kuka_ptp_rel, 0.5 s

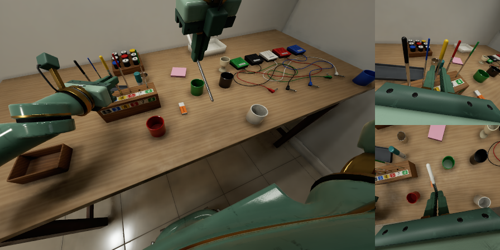R joints 143 43 -100 111 140 -107 99, 515 -176 1028, 26 1 -96, 3 -100 -1, 6. L joints 83 44 -72 123 32 -61 80, 625 70 944, 84 -47 -27, -49 -87 0, 14. Torso joints 170. Base. Camera 214 -27 1190, 53 -21 -82, -37 -93 0

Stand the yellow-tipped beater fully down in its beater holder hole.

R: PTP_REL {A1 -2.28, A2 -2.48, A3 4.17, A4 1.71, A5 -10.04, A6 6.22, A7 -0.65}
R: GRIP(0.4)
L: PTP_REL {A1 3.69, A2 9.27, A3 1.09, A4 9.06, A5 12.70, A6 -3.02, A7 -2.04}
L: GRIP(18.8)
